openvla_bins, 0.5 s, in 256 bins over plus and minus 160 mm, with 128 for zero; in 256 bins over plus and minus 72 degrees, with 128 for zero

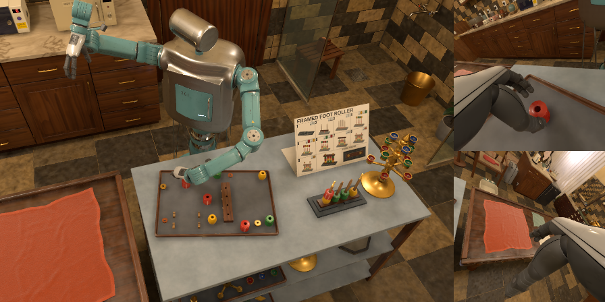R -591 -336 1533, -7 66 75, -35 69 -64, 96, tips 15 -12 123, 21 106 124, 4 106 125. L -192 126 1756, 7 39 92, 93 32 -20, 55, tips 15 -11 125, 24 -82 126, 7 -82 125. Base. Camera 2281, 7 -66 -75

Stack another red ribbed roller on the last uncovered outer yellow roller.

128 128 128 128 128 128 255 128 128 128 128 128 128 128 128 128 128 139 143 128 128 128 101 128 125 128 128 133 128 128 133 128 128 128 128
